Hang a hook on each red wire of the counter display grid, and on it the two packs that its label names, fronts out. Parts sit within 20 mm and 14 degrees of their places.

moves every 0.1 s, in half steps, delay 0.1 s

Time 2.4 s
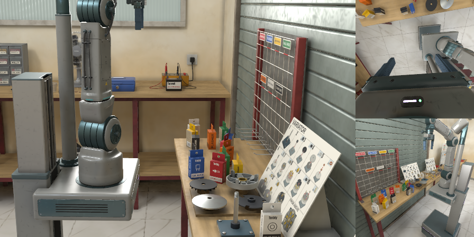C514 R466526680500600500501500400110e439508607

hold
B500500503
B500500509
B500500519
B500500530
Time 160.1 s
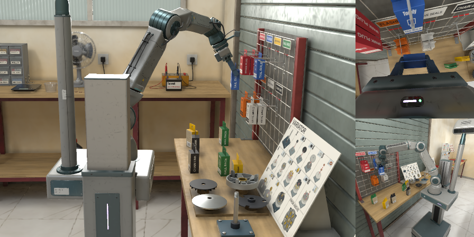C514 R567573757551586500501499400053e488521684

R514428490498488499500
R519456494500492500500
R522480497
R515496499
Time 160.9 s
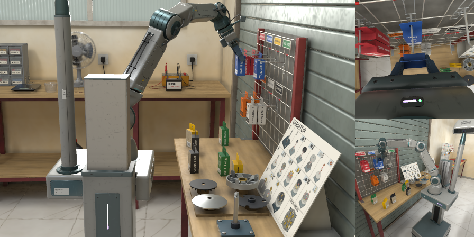C514 R571562756551586503507499400053e489522684

hold
hold
R509502503501500498500
R518506504
R525510502
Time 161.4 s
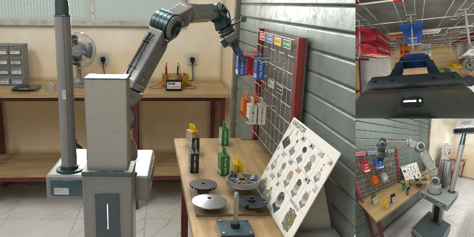C514 R573563756551586503507499400053e490522684

R525510500
R527510501e524514504
R529510502e526516505
R533510503e525518509
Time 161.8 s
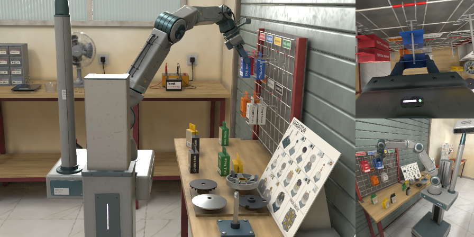C514 R579565756551586503507499400053e495525686

R531508502e521518512
R518504502
hold
R500498500
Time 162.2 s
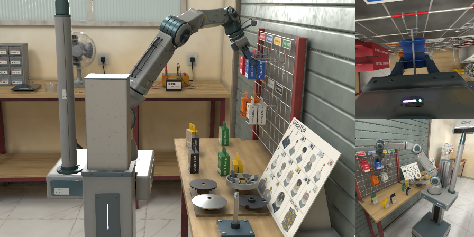C514 R583567757551586503507499400053e498528687

hold
hold
hold
R500500500500500500533
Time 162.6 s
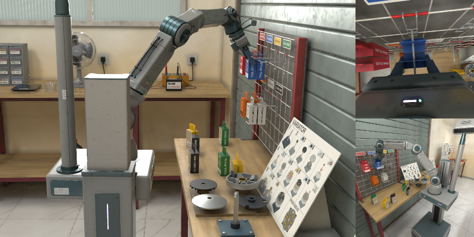C514 R583566757551586503507499400053e498528687

hold
R500500500
hold
hold
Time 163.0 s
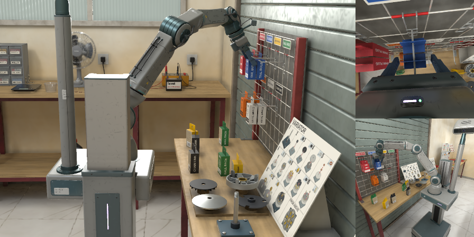C514 R583566757551586503507499400086e498528687

hold
R485498499
R469496498
R447492494
R437494493499498497500
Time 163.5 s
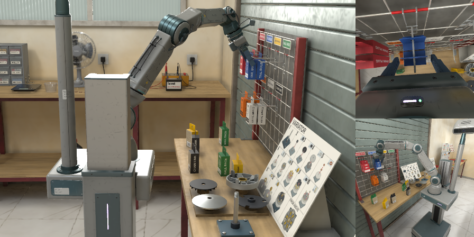C514 R579566757551586503507499400086e494524685

R446498492499492496500
R462506489499482491500
R472518482495468485500
R474526478492458480500
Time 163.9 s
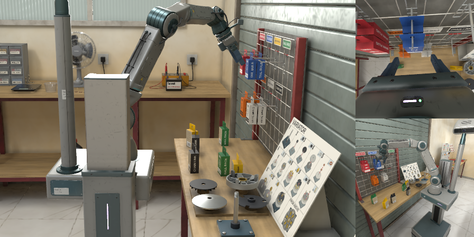C514 R569566754555583507517498401086e482517678

R473530476490450480500
R476532472488446479500
R476534471484444480500
R474536472482444479500
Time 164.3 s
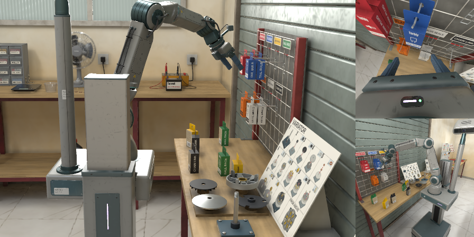C514 R563573749562575523550485415086e469511670

R472536471481446483500
R472536471478446484500
R474536472477448486500
R476534472479452488500
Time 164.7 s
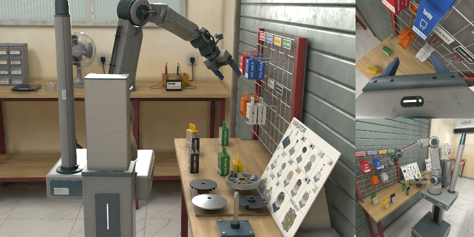C514 R557581743560572536575466444086e459509666

R476534472477454492500
R474536472477452494500
R470538470474450495500
R467538467473448497500
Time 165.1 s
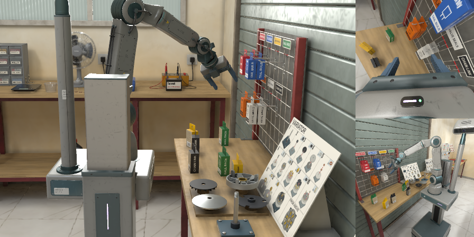C514 R552588737550575543587455478086e456509666

R463542466472444501500e508500488
R464544464471444503500
R464548458470442506500
R461546459471442509500
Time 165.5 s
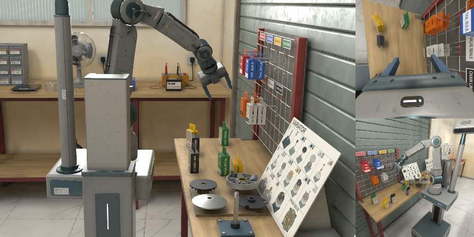C514 R545597729532584543587455522086e459509663

R463542461473444512500
R463542460474446514500
R461542459477446517500e560516462
R461542459479446518500
